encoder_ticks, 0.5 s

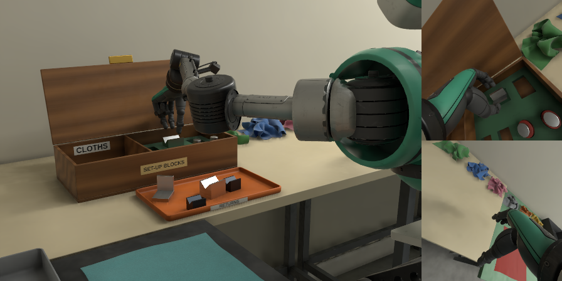R joints 34 120 -24 132 89 -43 39, 435 -347 135, 0 0 -100, 100 0 0, 96, tips 15 -12 123, 21 106 124, 4 106 125, -13 107 122, -28 104 102. L joints 95 36 -74 60 64 -65 27, 734 257 110, 1 -1 -100, -100 -3 -1, 45, tips 14 -17 124, 23 -74 126, 5 -80 125, -10 -43 56, -22 -41 51. Torso joints 199. Base. Camera -451 814 434, 84 -48 -27, -50 -87 -1
2431,3411,1781,3547,3064,1562,2495,96,15,-12,123,21,106,124,4,106,125,-13,107,122,-28,104,102,3129,2454,1210,2726,2775,1312,2352,45,14,-17,124,23,-74,126,5,-80,125,-10,-43,56,-22,-41,51,199,0,0,2048

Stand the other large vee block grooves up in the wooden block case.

2431,3411,1780,3547,3064,1562,2495,96,15,-12,123,21,106,124,4,106,125,-13,107,122,-28,104,102,3141,2613,1203,3003,2760,1220,2509,51,15,-13,124,23,-79,125,6,-80,125,-10,-39,64,-22,-40,57,199,0,0,2048
